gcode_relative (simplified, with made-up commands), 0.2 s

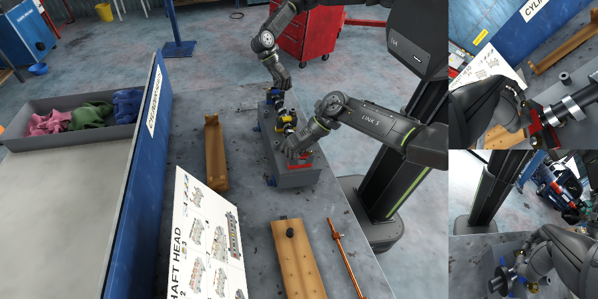R 446 -173 181, 0 1 -100, -63 78 1, 3, tips 15 28 90, 15 49 91, 5 37 60, -8 34 54, -18 33 49. L 499 182 181, 1 0 -100, -99 -11 -1, 3, tips 14 -27 90, 18 -49 90, 6 -36 62, -8 -33 55, -18 -33 49. Base. Camera 710 673 773, 0 -68 -73, -99 9 -9

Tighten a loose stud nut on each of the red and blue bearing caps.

T1 G91 G1 X0.5 Y-0.7 Z-0.3 A-0.3 B-0.2 C-19.9 S0.0
T1 M100 (thumb) 0.4 1.3 -0.2
T1 M100 (index) -0.1 -0.8 0.4
T1 M100 (middle) 0.1 0.1 -1.8
T1 M100 (ring) 0.0 0.0 -0.9
T1 M100 (little) 0.5 1.0 -1.2
T2 G91 G1 X0.5 Y-1.2 Z0.0 A-0.2 B0.5 C-20.2 S0.0
T2 M100 (thumb) 0.6 -6.1 -5.3
T2 M100 (index) 1.0 5.3 -4.8
T2 M100 (middle) 0.0 -0.1 -1.3
T2 M100 (ring) 0.0 0.0 -1.3
T2 M100 (little) 0.9 0.0 -1.0
